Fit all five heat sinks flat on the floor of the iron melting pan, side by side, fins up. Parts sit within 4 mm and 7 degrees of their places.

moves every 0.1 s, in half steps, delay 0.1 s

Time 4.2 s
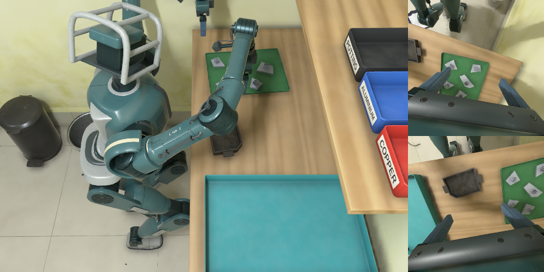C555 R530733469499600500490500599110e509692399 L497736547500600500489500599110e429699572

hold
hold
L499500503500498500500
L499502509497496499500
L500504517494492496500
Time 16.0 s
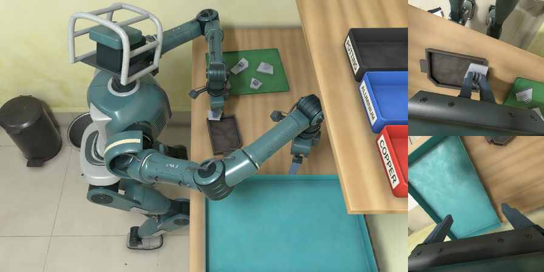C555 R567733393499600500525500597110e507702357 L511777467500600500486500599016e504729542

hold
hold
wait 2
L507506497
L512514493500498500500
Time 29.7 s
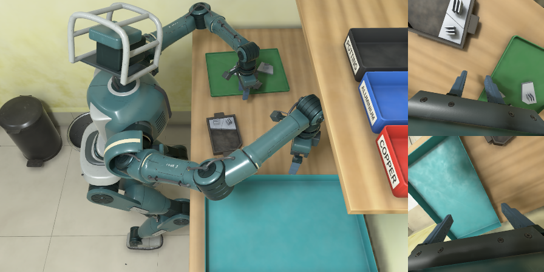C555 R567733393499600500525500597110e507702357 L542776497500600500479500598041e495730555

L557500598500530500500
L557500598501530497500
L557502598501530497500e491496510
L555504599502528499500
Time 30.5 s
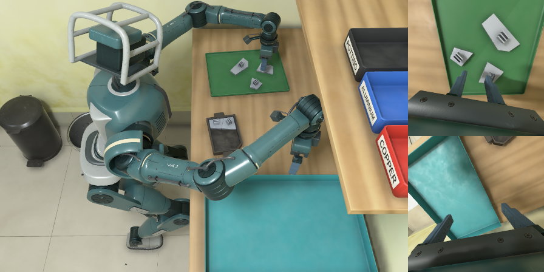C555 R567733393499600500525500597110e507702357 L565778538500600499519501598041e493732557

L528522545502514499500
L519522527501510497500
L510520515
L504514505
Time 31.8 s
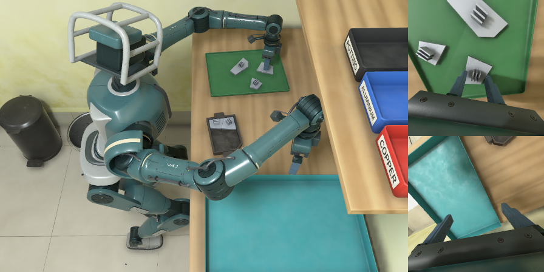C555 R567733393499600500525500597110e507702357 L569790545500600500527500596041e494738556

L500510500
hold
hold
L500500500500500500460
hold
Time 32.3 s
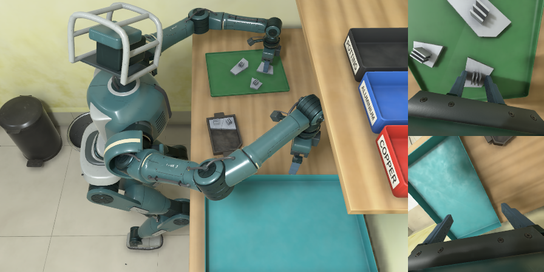C555 R567733393499600500525500597110e507702357 L569791545500600500527500596041e494738556

hold
hold
hold
hold
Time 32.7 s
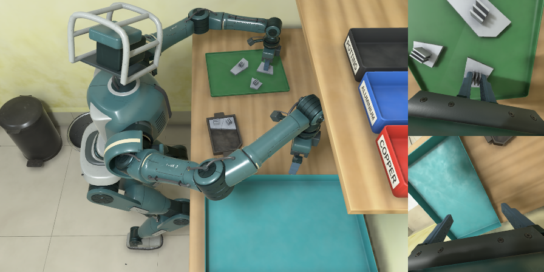C555 R567733393499600500525500597110e507702357 L569791545500600500527500596017e494738556

hold
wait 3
Re500500500 L500482500e501484497
L499460498
L495434491500502500500
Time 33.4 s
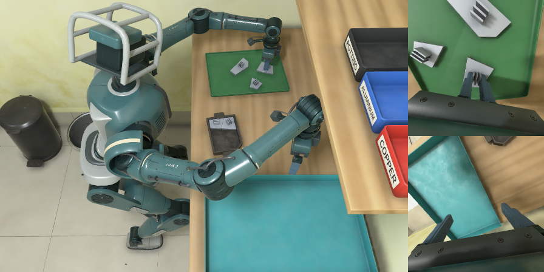C555 R567733393499600500525500597110e507702357 L569789545500600500527500596016e494736556

L487424477501508502500
L470422449501518502500
L454434419500528500500
L443452402500534500500e483478513
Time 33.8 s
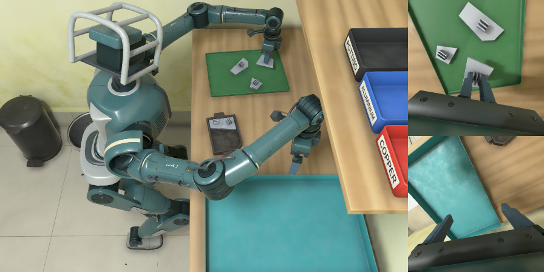C555 R567733393499600500525500597110e507702357 L564774538500600500536500593016e492730558

L438470393500538500500
L435486390501538502500
L433494386499538503500
L435498386499540503500
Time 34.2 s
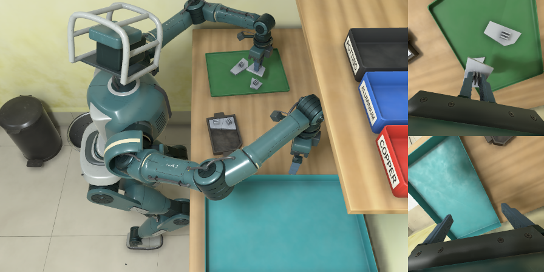C555 R567733393499600500525500597110e507702357 L551768515500600501559499581016e492728558

L436500388498540501500e522496474
L435502386498538501500e525490469
L436500388498538501500
L438502387501540502500
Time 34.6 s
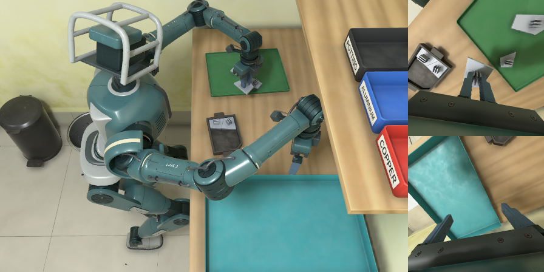C555 R567733393499600500525500597110e507702357 L538768491500600500579500561016e497727551

L438504387501540502500
L436512388499538503500
L438518393498536501500
L445526405498532501500e531502435
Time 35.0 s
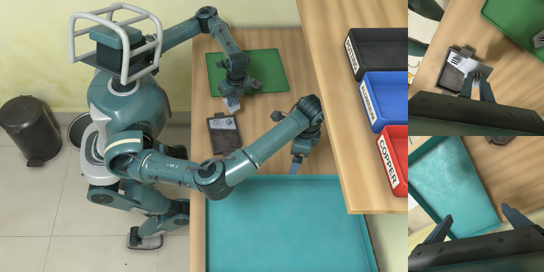C555 R567733393499600500525500597110e507702357 L525770468499600501593500536016e506727536

L456532423498528501500
L471538447498518501500
L481542467500512500500
L492534484
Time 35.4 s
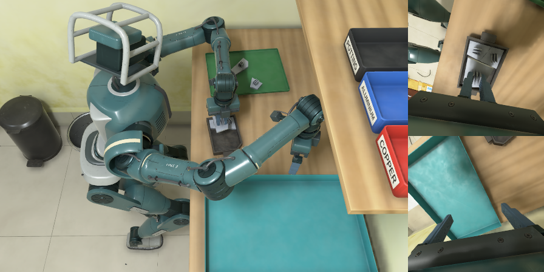C555 R567733393499600500525500597110e507702357 L516777453499600500598501519016e510729526

L498522494
L500510500498500501500
hold
L500500500
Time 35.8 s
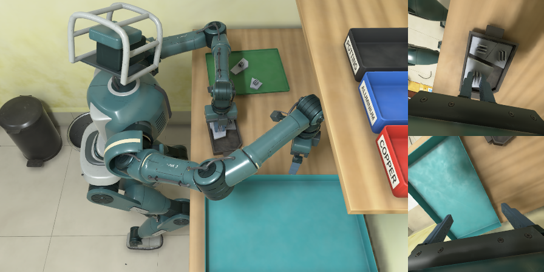C555 R567733393499600500525500597110e507702357 L516782452499600500598501517016e510731526

hold
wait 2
L500510500
L501524497
L501530497
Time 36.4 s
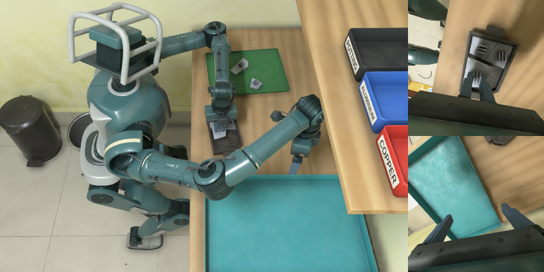C555 R567733393499600500525500597110e507702357 L516783452499600500598501518016e510732526

L499528498
L500522500
L500518500
L499512503
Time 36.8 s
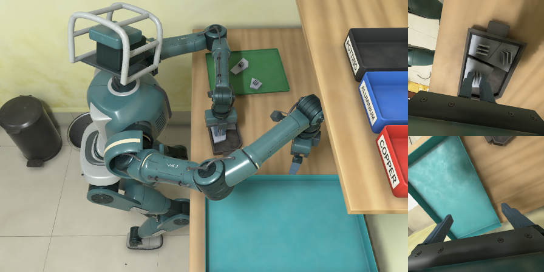C555 R567733393499600500525500597110e507702357 L516788451499600500598501517016e511735526

L499506503
L499502503
L499502503
L498504501
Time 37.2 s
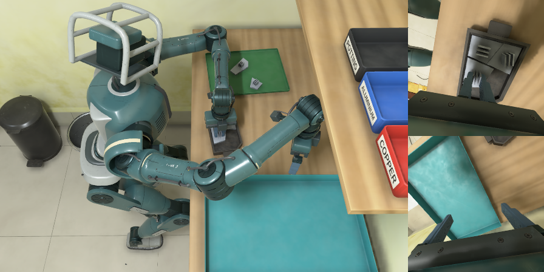C555 R567733393499600500525500597110e507702357 L516790452499600500598501517016e510736526

L498504501
hold
hold
hold
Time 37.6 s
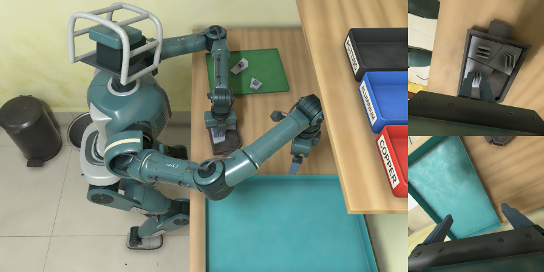C555 R567733393499600500525500597110e507702357 L515791452500600500598500517016e510736527

L500502500500500500510
L500502500500500500506
hold
hold
L500490500
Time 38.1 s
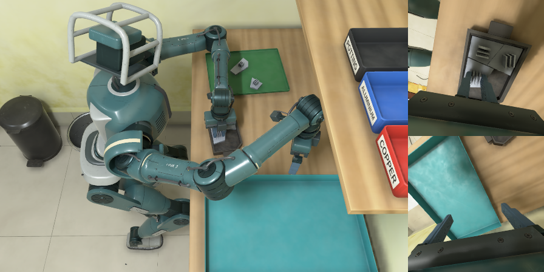C555 R567733393499600500525500597110e507702357 L515791452500600500598500518022e510736527

L500472500
L507454512500506500500
L519444533500514500500
L536448561500524500518
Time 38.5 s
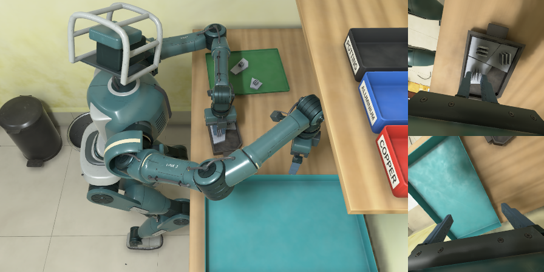C555 R567733393499600500525500597110e507702357 L516784454499600500599500515022e509732529

L554462591500536500500e468486574
L564478611502544499500e460492581
L568488616502546499500
L568494616500546500500
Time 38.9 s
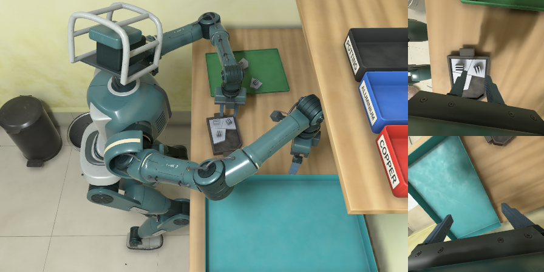C555 R567733393499600500525500597110e507702357 L528777473500600500599500488040e502731545

L568498617500546500500
L568502616501546497500
L568506616501546497500e466504541
L563510609499544498500e475500529
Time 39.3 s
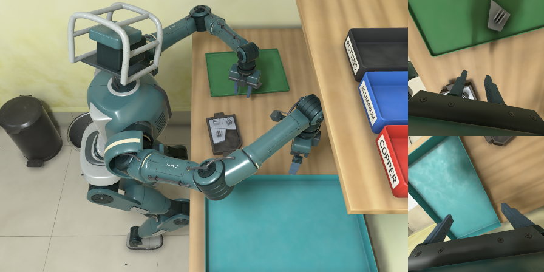C555 R567733393499600500525500597110e507702357 L540776495500600500592500460040e496733554

L555514595501538497500
L546518575502532499500
L534522556502524499500
L522524536501516497500
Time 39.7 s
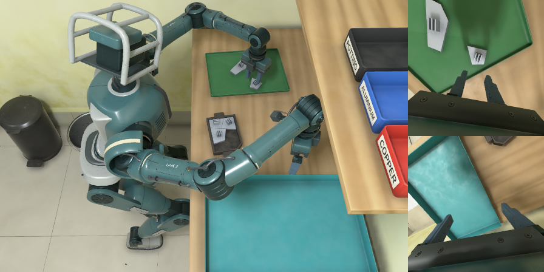C555 R567733393499600500525500597110e507702357 L553779517499600500576501435040e492735559

L512522519499508498500
L505516507
L503506501
hold
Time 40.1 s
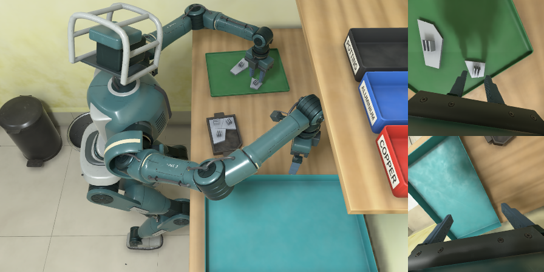C555 R567733393499600500525500597110e507702357 L555784521500600500572500431040e491736559

hold
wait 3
L500512500
L500524500
L500530500
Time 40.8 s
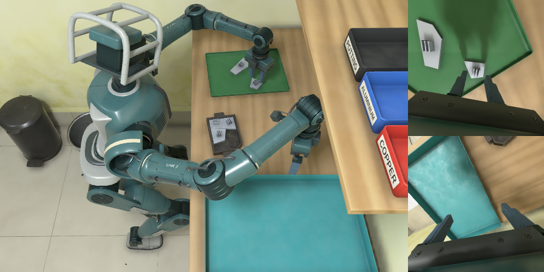C555 R567733393499600500525500597110e507702357 L555784521500600500572500431040e491736559

L500528500
L500522500
L500516500
hold
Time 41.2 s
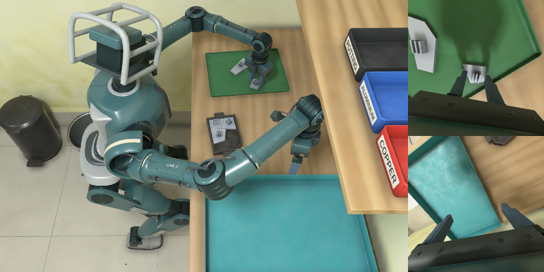C555 R567733393499600500525500597110e507702357 L555790521500600500572500431040e491739560

L500504500
hold
L500500500500500500460
hold
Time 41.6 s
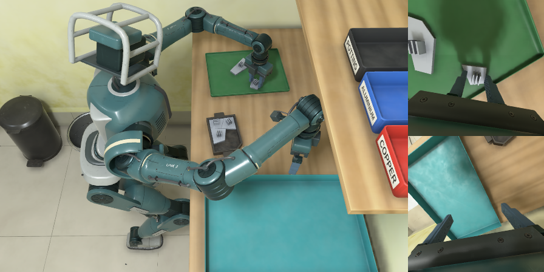C555 R567733393499600500525500597110e507702357 L555791521500600500572500431040e491739560

hold
hold
hold
hold
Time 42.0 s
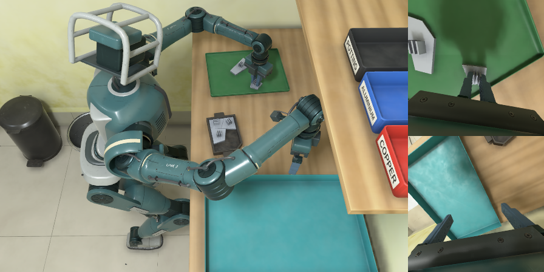C555 R567733393499600500525500597110e507702357 L555791521500600500572500431016e491739560

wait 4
L500482500
L499462498500498500500
L496440489500490500500
L491432476500478500500
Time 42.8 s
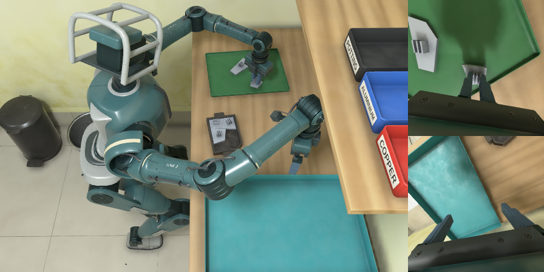C555 R567733393499600500525500597110e507702357 L555787521500600500572500431016e491738559

L482440458501460502500e510468488
L476454443501446502500e513474484
L473470435501440502500e516482481
L472480433500438500500e514484482
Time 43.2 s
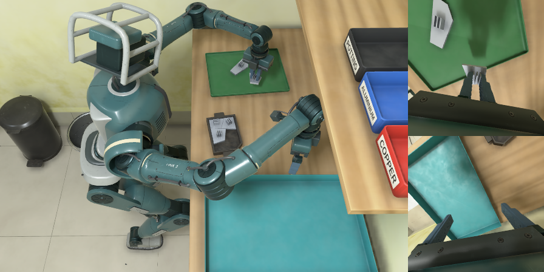C555 R567733393499600500525500597110e507701357 L551774511500600500591500458016e494732556

L472488433500438500500e517490478
L473490435500440500500e519490476
L472494433499438503500
L472496433498438501500
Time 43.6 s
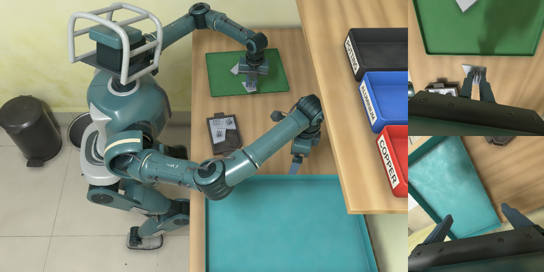C555 R567733393499600500525500597110e507702357 L545772497500600501600500501016e498729551

L475498435500438500500
L473498435500438500500
L473500435499438503500
L473502435498440501500
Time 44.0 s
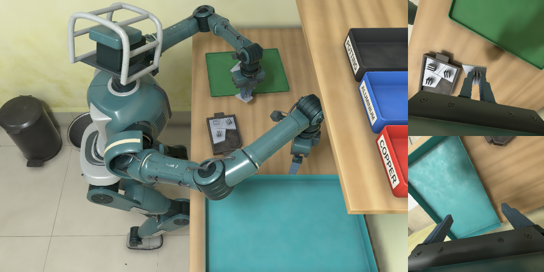C555 R567733393499600500525500597110e507702357 L540771483500600501590500545016e502728545

L472504433500440500500
L472506433500438500500e520488458
L473510435500438500500e520488456
L474514437498440501500e518492457
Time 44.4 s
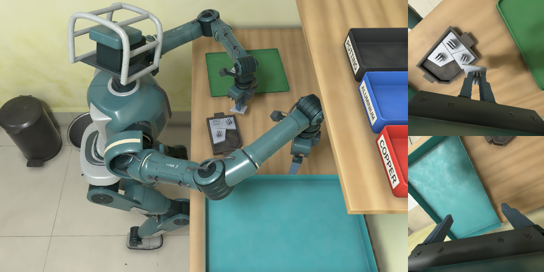C555 R567733393499600500525500597110e507702357 L535772470500600501566500575016e505727538

L476516443498446501500e517502459
L481518450500452500500e514506465
L485524461501462502500e511506472
L489528470501472502500
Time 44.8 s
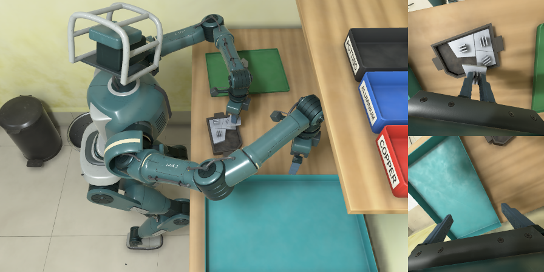C555 R567733393499600500525500597110e507702357 L529776457500600500528500596016e509727528

L494524483498484501500
L495518493
L499510498500498500500
L500504500
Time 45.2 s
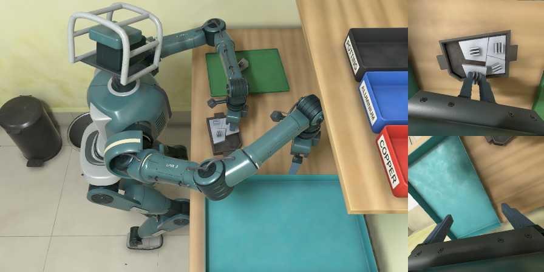C555 R567733393499600500525500597110e507702357 L528781454499600500518500598016e510729526

hold
hold
hold
L500510500
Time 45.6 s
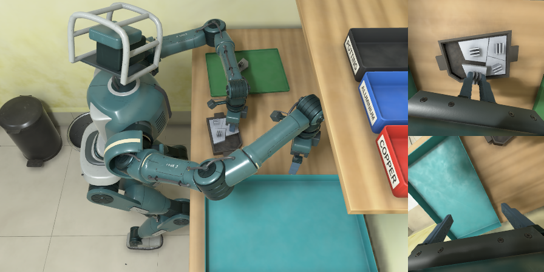C555 R567733393499600500525500597110e507702357 L528781454499600500518500598016e510729526

L501522502500498500500
L499530503
L501528502
L500522500
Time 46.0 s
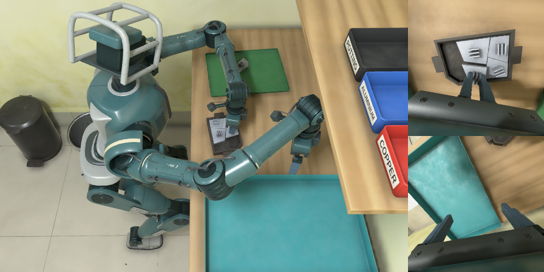C555 R567733393499600500525500597110e507702357 L528786454499600500517500598016e510732527

L500516500
L498510501
L499506503
L499504503
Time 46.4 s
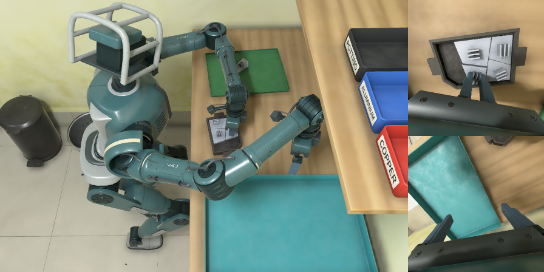C555 R567733393499600500525500597110e507702357 L528789454499600500517500599016e510733527

L499504503
L499504503
L501504502
L500502500
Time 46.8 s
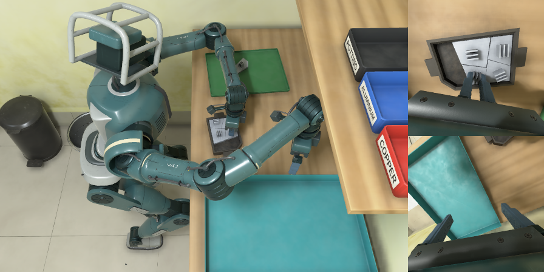C555 R567733393499600500525500597110e507702357 L528790455499600500517500598016e510733527

hold
hold
L500502500500502500510
L500502500498502501506
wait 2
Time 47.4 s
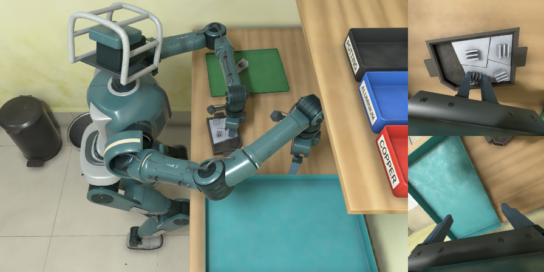C555 R567733393499600500525500597110e507702357 L528790455499600500518500598025e510734527

L500490500
L500476500
L501460508501496497500
L503448520502492499500
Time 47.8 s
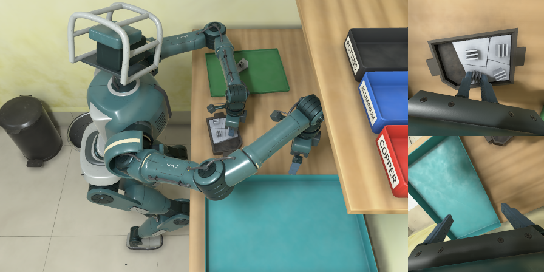C555 R567733393499600500525500597110e507702357 L528787455499600500518500598022e510731528

L506448543500486500500
L511458573500476500500e472476562
L514470598500468500519e462484579
L515480606500466500500e454488582
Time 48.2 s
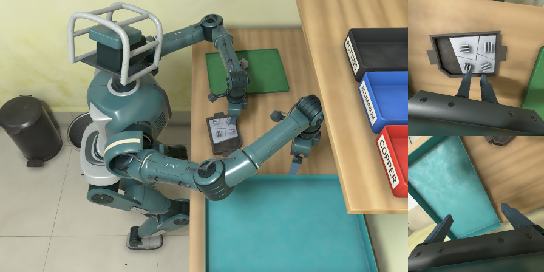C555 R567733393499600500525500597110e507702357 L529778464500600500507500600022e507728535

L514490604500466500500
L516494603500464500500
L516498603501464502500
L515500606503466501500
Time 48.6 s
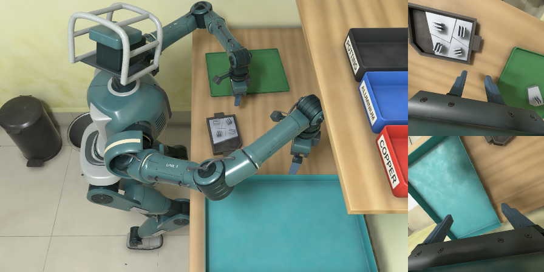C555 R567733393499600500525500597110e507702357 L533775489500600499478501598041e494727555

L515502606502466499500
L515500606500464500500
L516500605500464500500e448504543
L516502605502466499500e453500535
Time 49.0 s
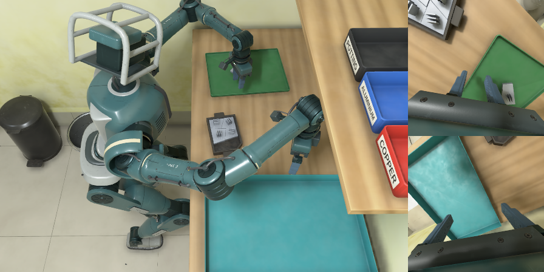C555 R567733393499600500525500597110e507702357 L536775511500600499454501589041e483729566

L516504605502466499500
L514508604500466500500
L514512598500468500500
L512516583500472500500
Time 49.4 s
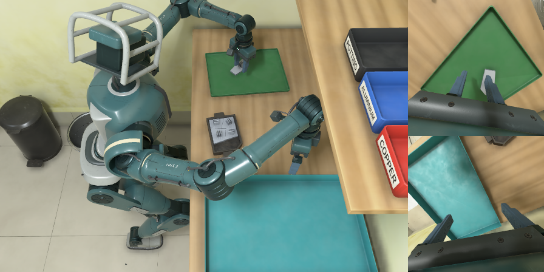C555 R567733393499600500525500597110e507702357 L539776533500600499434501575041e474731572

L510520567502478499500
L508524548502484499500
L505524530500490500500
L501520515500494500500
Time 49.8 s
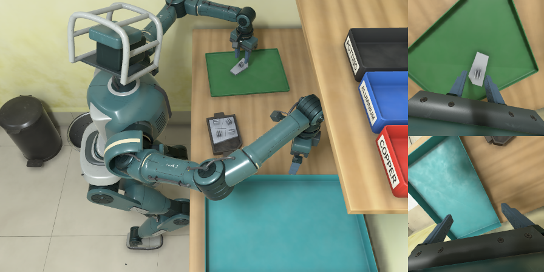C555 R567733393499600500525500597110e507702357 L541781546500600499423501564041e471733574

L500512504
L500506500
hold
hold
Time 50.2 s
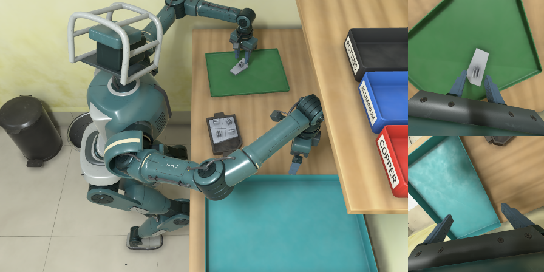C555 R567733393499600500525500597110e507702357 L541783548500600500422501563041e471734574

hold
L502512499
L502526499500498500500
L500532500e498502501
L500530500
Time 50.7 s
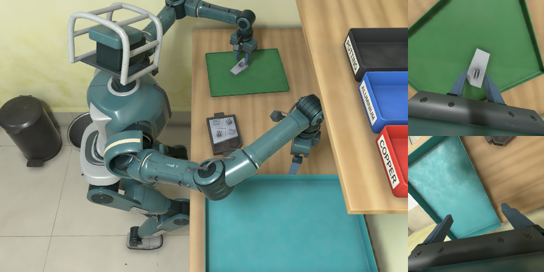C555 R567733393499600500525500597110e507702357 L541786548500600500422500562041e471735574

L500522500
L500518500
hold
hold
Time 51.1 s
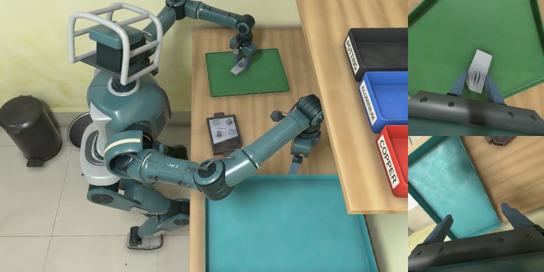C555 R567733393499600500525500597110e507702357 L541790548500600500422501562041e471735574

L500500500
L500500500500500500460
hold
hold
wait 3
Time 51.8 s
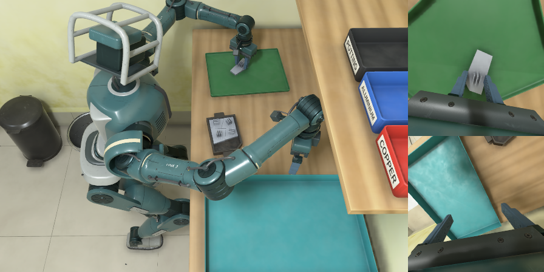C555 R567733393499600500525500597110e507702357 L541791548500600500422500562029e471735574

hold
hold
hold
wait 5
L500482500
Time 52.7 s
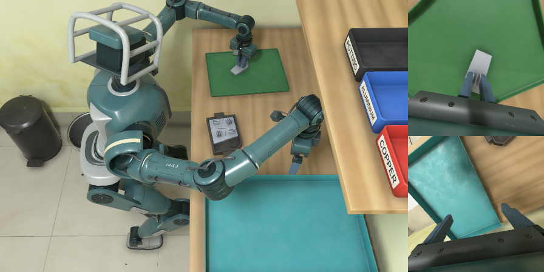C555 R567733393499600500525500597110e507702357 L541791548500600500422500562016e471735574

L499462498
L498436490500502500500
L497424475500504500500
L491424442500508500500
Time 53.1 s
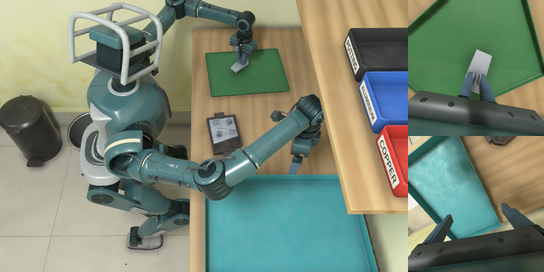C555 R567733393499600500525500597110e507702357 L541781546500600500422501563016e472732574

L485434409500512500500
L483452387500516500500e538472475
L482472379500518500500e545474468
L480488375501520502500e553482460
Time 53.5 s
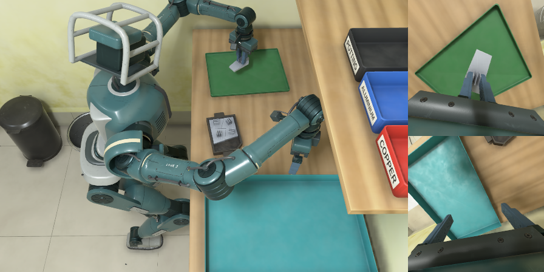C555 R567733393499600500525500597110e507702357 L538769526501600500428501570016e479727569

L479494373498520501500e556486455
L480496375498518501500
L480498375498518501500
L480500375500518500500
